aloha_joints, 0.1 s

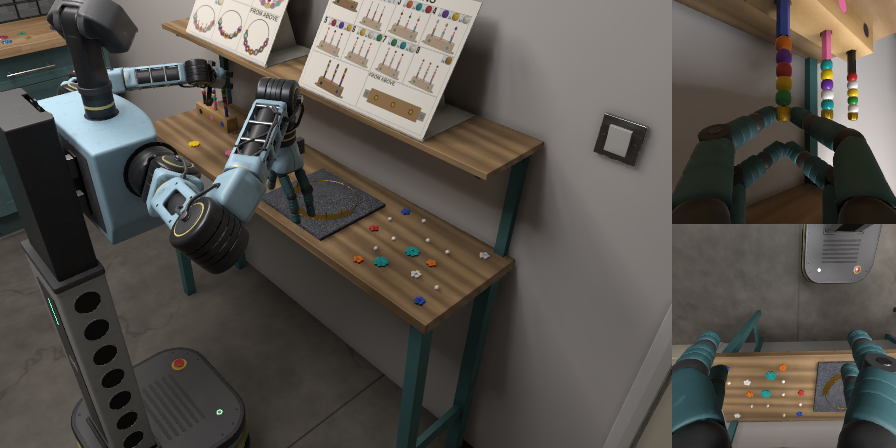R joints 64 111 -28 136 125 -108 -54, 251 -351 1071, 0 0 -100, 0 100 0, 112, tips 19 -66 131, 19 66 131, -19 66 131, -19 -66 131. L joints 61 68 -63 99 -160 71 167, 623 480 976, 69 55 -47, -62 78 0, 8, tips 18 11 131, 19 -13 131, -19 -5 128, -19 7 129. Torso joints 636. Base. Camera -314 -1143 1706, 54 61 -58, 75 -66 1
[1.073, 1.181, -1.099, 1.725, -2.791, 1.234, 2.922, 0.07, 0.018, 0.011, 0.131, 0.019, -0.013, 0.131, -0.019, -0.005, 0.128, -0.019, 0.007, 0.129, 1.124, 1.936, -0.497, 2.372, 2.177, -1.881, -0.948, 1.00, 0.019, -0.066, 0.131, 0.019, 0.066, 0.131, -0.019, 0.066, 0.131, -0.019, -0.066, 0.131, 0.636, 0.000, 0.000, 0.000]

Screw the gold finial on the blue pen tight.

[1.021, 1.379, -1.096, 1.756, -2.573, 0.764, 2.650, 0.00, 0.018, 0.003, 0.127, 0.019, 0.001, 0.126, -0.019, 0.000, 0.126, -0.019, 0.001, 0.126, 1.122, 1.933, -0.494, 2.371, 2.176, -1.883, -0.945, 1.00, 0.019, -0.066, 0.131, 0.019, 0.066, 0.131, -0.019, 0.066, 0.131, -0.019, -0.066, 0.131, 0.636, 0.000, 0.000, 0.000]
